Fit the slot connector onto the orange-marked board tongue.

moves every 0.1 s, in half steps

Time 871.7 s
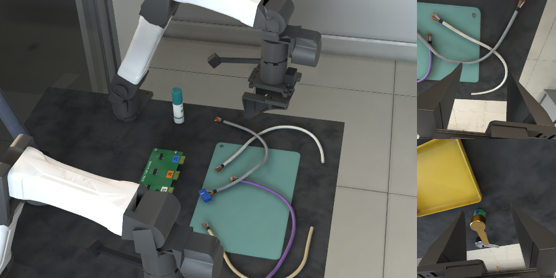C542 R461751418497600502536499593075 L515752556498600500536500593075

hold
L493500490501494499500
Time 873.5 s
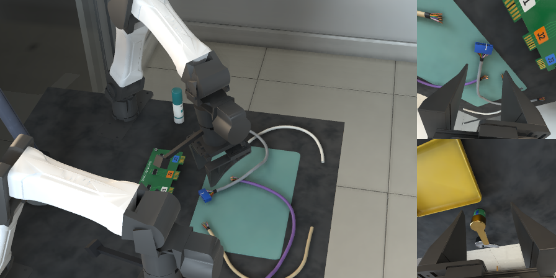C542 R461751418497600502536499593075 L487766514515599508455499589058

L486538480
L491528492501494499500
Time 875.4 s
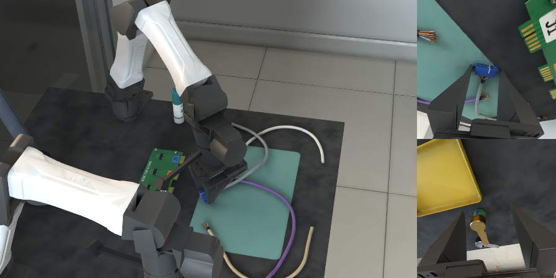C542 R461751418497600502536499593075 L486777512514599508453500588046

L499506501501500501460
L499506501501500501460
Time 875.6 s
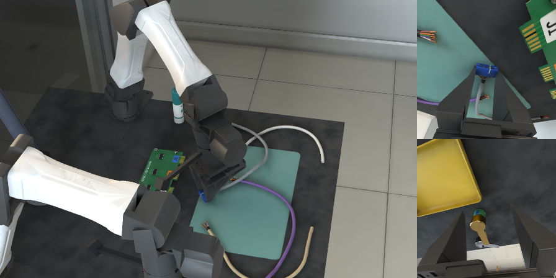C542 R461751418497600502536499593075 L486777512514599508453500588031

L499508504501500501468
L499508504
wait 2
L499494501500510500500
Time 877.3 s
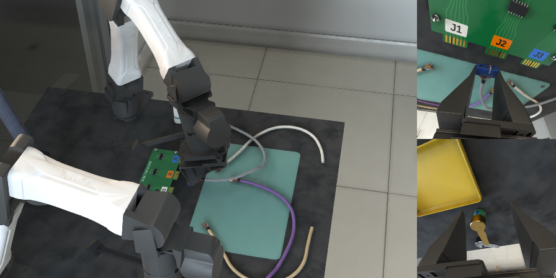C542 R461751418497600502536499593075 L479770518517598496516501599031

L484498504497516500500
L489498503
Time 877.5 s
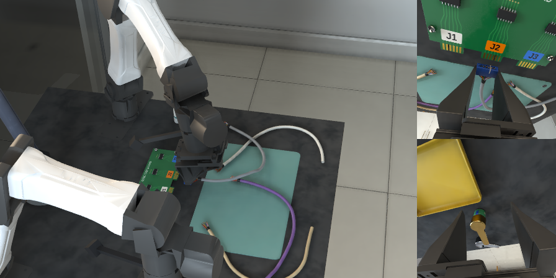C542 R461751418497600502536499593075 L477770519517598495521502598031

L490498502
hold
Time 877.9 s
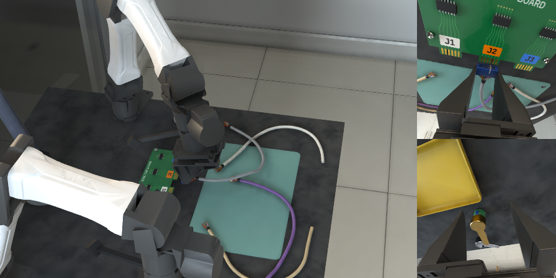C542 R461751418497600502536499593075 L476771519517598495522501598031

L493496496496502499500
L490494496
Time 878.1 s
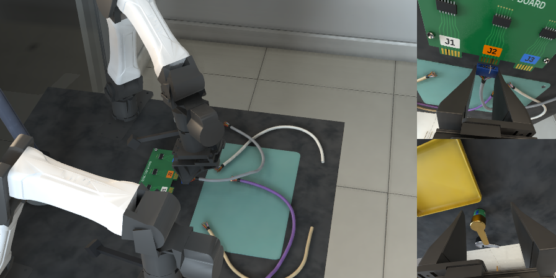C542 R461751418497600502536499593075 L476770519517598494522502597031

L489494497
L490496499
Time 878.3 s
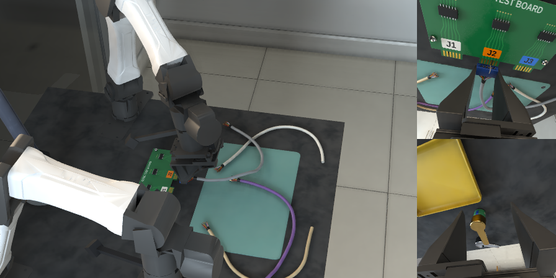C542 R461751418497600502536499593075 L475770519517598494523502597031

L490498499
L490498499
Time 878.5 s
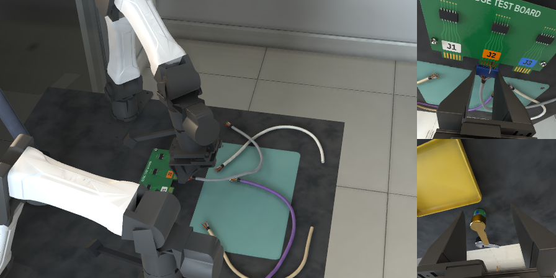C542 R461751418497600502536499593075 L474770519517598494523502597031

L486498503499500501500
L483498506501502504500
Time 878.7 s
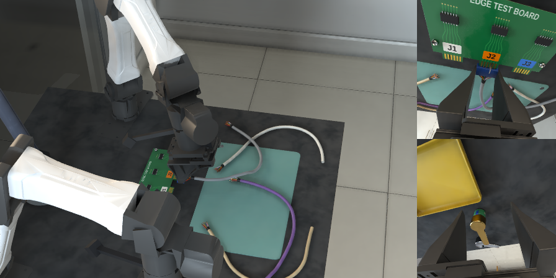C542 R461751418497600502536499593075 L474770519517598493522503597031

L483500506
hold
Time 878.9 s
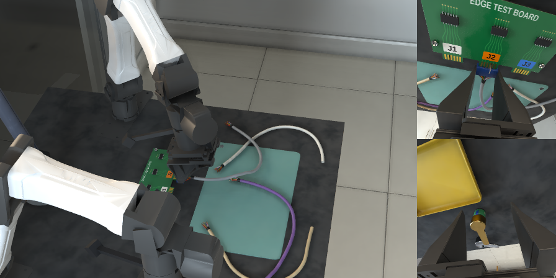C542 R461751418497600502536499593075 L474770519517598493523503597031

hold
L423500542515504534500
L362498578528508561500
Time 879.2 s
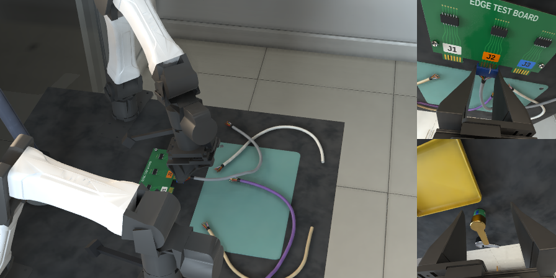C542 R461751418497600502536499593075 L473770520516598494523502597031

L324490602536508577500
L292478624548508591500
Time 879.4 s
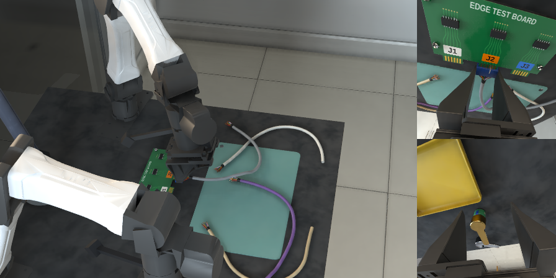C542 R461751418497600502536499593075 L472770520515599494523503597031

L272468638558508601500
L263460646566508607500
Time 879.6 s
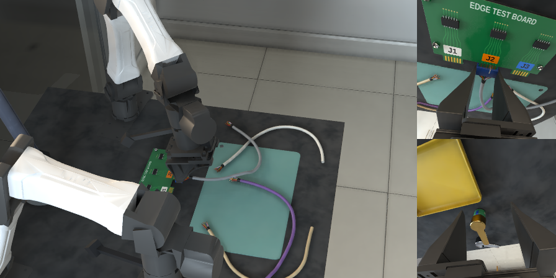C542 R461751418497600502536499593075 L471770520514599494523503597031

L271464640566508601500
L291470625562508591500
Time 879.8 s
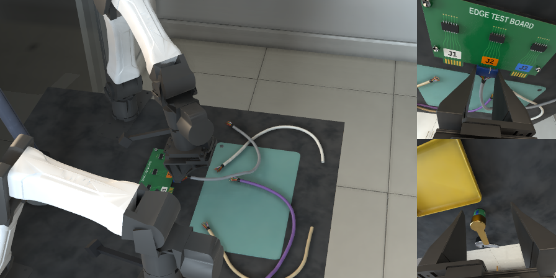C542 R461751418497600502536499593075 L470770521515599496524501597031

L334482598545506574500
L378494571529506553500
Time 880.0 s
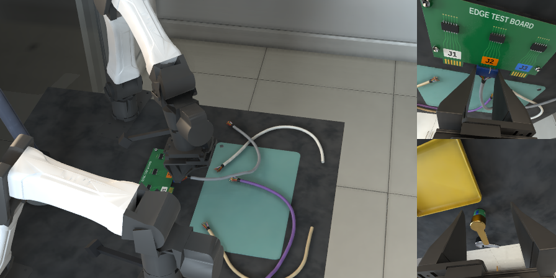C542 R461751418497600502536499593075 L472770520518598495522501597031

L425498539514504531500
L472500509502502510500
L510496487491498494500
L539490471486496480500
L544490470486496480500
L539490471
L517494480490500490500
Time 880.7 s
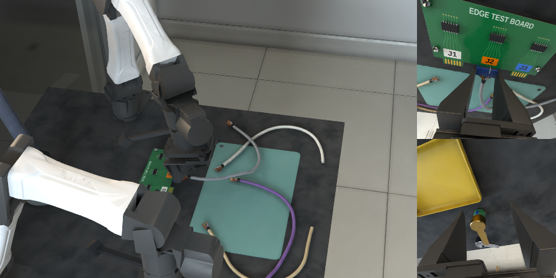C542 R461751418497600502536499593075 L472770520518598495522501598031

L497498489496502499500
L496498493496500501500
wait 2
L497498494496500499513
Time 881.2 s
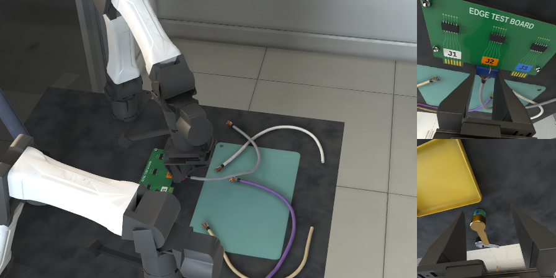C542 R461751418497600502536499593075 L472770520517598494522502597031

hold
L497498494497500500500
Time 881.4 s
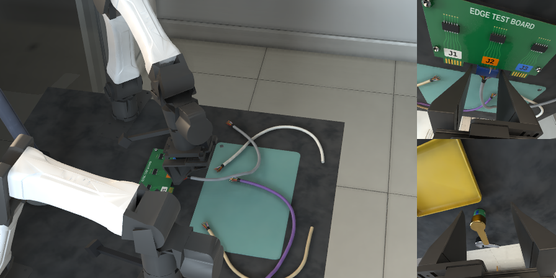C542 R461751418497600502536499593075 L472770520518598494522502597044

hold
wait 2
L501474496
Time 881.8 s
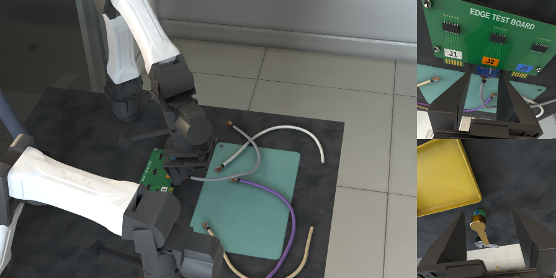C542 R461751418497600502536499593075 L472770520518598494522502597044

L503450494
L506422494
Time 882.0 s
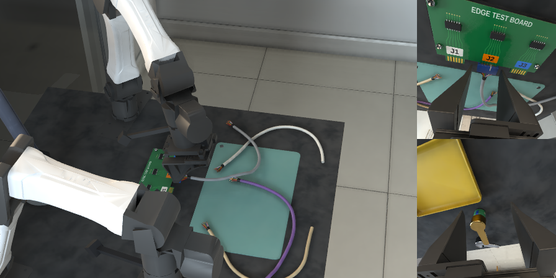C542 R461751418497600502536499593075 L472767520517598494522502597044

L508408497
L510416498500500500500
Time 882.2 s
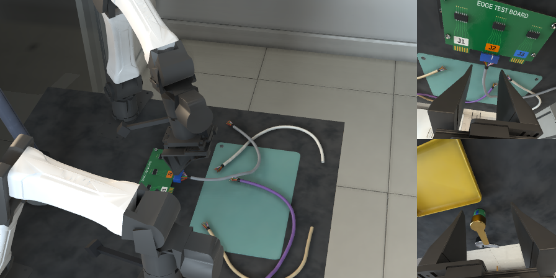C542 R461751418497600502536499593075 L473759519518598493522503597044

L510434501501500501500
L507458501
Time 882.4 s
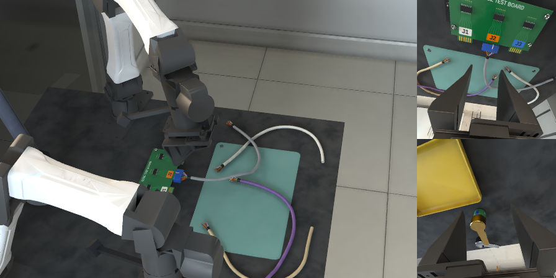C542 R461751418497600502536499593075 L474753519517598494522502597044

hold
hold
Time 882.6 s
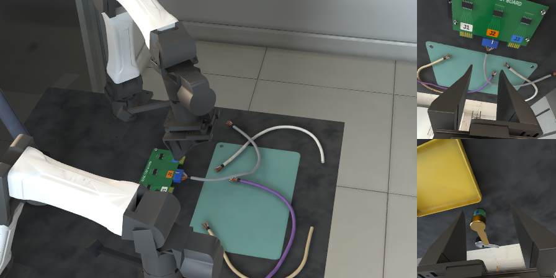C542 R461751418497600502536499593075 L474751519517598494522502597044

L500500500
hold
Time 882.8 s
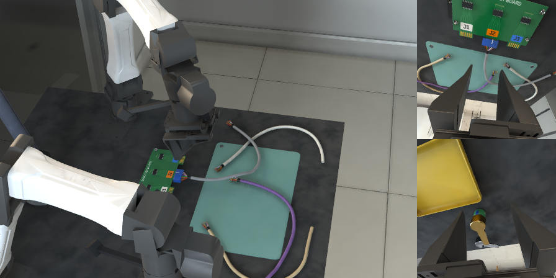C542 R461751418497600502536499593075 L474751519517598494522502597044

hold
hold
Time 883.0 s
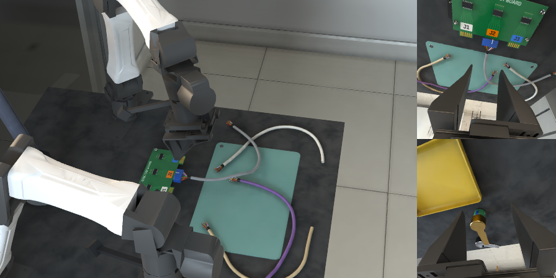C542 R461751418497600502536499593075 L474751519517598494522502597044

hold
hold
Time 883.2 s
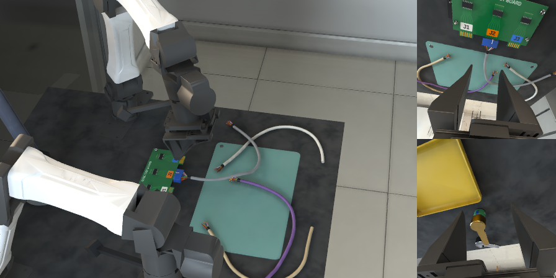C542 R461751418497600502536499593075 L474751519517598494522502597044

hold
hold
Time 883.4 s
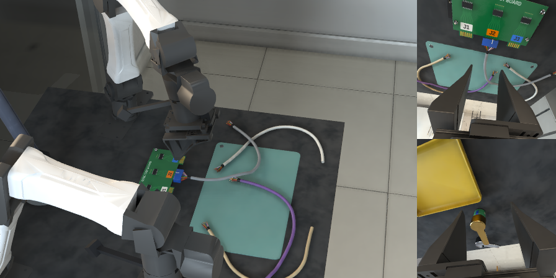C542 R461751418497600502536499593075 L474751519517598494522502597044

done
